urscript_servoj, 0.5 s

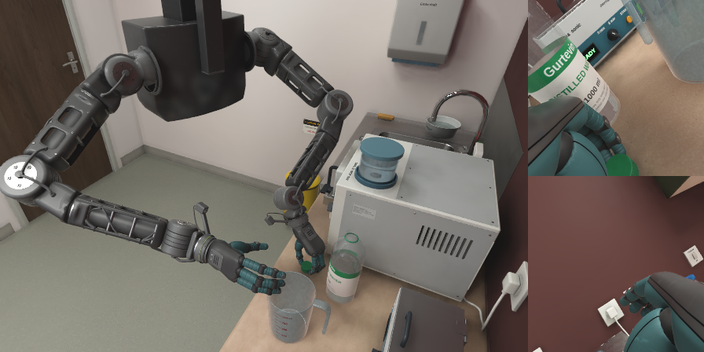R joints 22 61 -56 108 109 25 14, 572 -197 271, 52 81 -27, 84 -44 31, 96, tips 15 -20 119, 21 114 120, 4 114 121, -13 115 117. L joints 61 20 -109 87 19 -63 100, 499 25 24, 0 0 -100, -100 -3 0, 29, tips 16 -26 124, 23 -70 125, 6 -69 125, -10 -40 65. Torso joints 543. Base. Camera 923 -544 826, -61 56 -56, 67 74 1
servoj([0.3923, 1.0667, -0.9703, 1.8867, 1.9095, 0.4411, 0.2370]) # right
rq_move(0) # right
set_thumb([0.015, -0.020, 0.119]) # right
set_index([0.021, 0.114, 0.120]) # right
set_middle([0.004, 0.114, 0.121]) # right
set_ring([-0.013, 0.115, 0.117]) # right
servoj([1.0624, 0.3472, -1.8970, 1.5174, 0.3332, -1.1019, 1.7530]) # left
rq_move(179) # left
set_thumb([0.016, -0.026, 0.124]) # left
set_index([0.023, -0.070, 0.125]) # left
set_middle([0.006, -0.069, 0.125]) # left
set_ring([-0.010, -0.040, 0.065]) # left
set_torso([0.543])
set_base([0.000, 0.000, 0.0000])

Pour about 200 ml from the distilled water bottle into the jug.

servoj([0.3298, 0.8181, -1.0035, 1.8413, 1.9593, 0.6990, 0.1092]) # right
servoj([1.2405, 0.4570, -1.8169, 1.8081, 0.4997, -1.2828, 1.6792]) # left
rq_move(221) # left
set_thumb([0.018, -0.053, 0.114]) # left
set_index([0.022, -0.055, 0.121]) # left
set_middle([0.006, -0.056, 0.120]) # left
set_ring([-0.010, -0.040, 0.059]) # left
set_torso([0.542])
